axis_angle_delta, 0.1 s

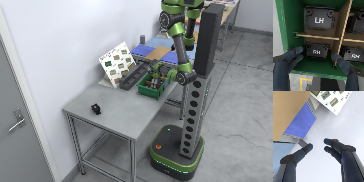R 454 -483 1196, 83 30 -47, 22 61 76, 28, tips 0 -23 146, 12 22 146, -12 22 146. L 222 97 943, 1 7 -100, 1 -100 -7, 77, tips 0 46 145, 12 -48 147, -12 -49 147. Base. Camera -440 1560 2032, 41 -70 -58, -87 -50 -1

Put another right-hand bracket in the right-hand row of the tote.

right position: 0.0 -0.1 0.0; rotation: 1.00 0.05 -0.02 0.1; gripper: 2.8; thumb: 0.0 0.0 0.0; index: 0.0 0.0 0.0; middle: 0.0 0.0 0.0
left position: 0.0 -0.4 2.4; gripper: 8.7; thumb: 0.0 1.0 0.0; index: 0.0 -0.1 0.0; middle: 0.0 0.0 0.0
base: 0.0 0.0 0.0
